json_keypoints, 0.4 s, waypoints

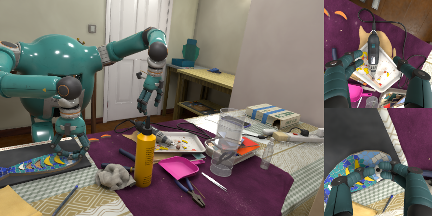R 642 -101 21, 2 0 -100, 46 89 1, 8, tips 0 -14 129, 12 9 131, -12 12 131. L 590 227 145, -18 8 -98, -33 93 13, 69, tips 0 44 145, 12 -43 147, -12 -42 147. Base. Camera 1338 -272 450, -76 57 -32, 57 82 11
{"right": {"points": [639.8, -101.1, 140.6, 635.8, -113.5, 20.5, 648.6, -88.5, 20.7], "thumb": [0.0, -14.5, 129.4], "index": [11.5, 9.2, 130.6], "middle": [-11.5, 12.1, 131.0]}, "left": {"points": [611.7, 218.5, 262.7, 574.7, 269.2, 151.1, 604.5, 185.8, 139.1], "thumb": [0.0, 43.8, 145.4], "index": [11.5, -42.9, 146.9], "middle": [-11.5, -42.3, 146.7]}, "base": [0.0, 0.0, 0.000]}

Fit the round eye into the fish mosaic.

{"right": {"points": [641.5, -99.8, 139.5, 639.3, -108.7, 19.5, 648.4, -90.9, 19.7], "thumb": [0.0, -11.6, 128.0], "index": [11.5, 7.4, 129.6], "middle": [-11.5, 7.2, 128.1]}, "left": {"points": [611.7, 218.5, 262.7, 574.7, 269.2, 151.1, 604.5, 185.7, 139.1], "thumb": [0.0, 43.4, 145.3], "index": [11.5, -43.3, 146.9], "middle": [-11.5, -42.7, 146.7]}, "base": [0.0, -0.1, 0.000]}
